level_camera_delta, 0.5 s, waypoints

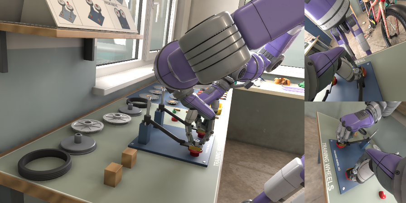R 213 293 807, 1 100 1, -90 1 -43, 10, tips 15 30 124, 15 64 125, 7 45 63, -10 43 56. L 165 291 667, -1 100 0, -100 0 9, 11, tips 16 -28 124, 16 -63 125, 7 -45 63, -11 -43 56. Base. Camera 349, 3 27 96, 99 -10 0

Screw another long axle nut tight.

R498499501499385500505t500496500i500503500m499499508r500498509 L498500498500384500505t499503500i499496500m500501511r501503510 B500500500
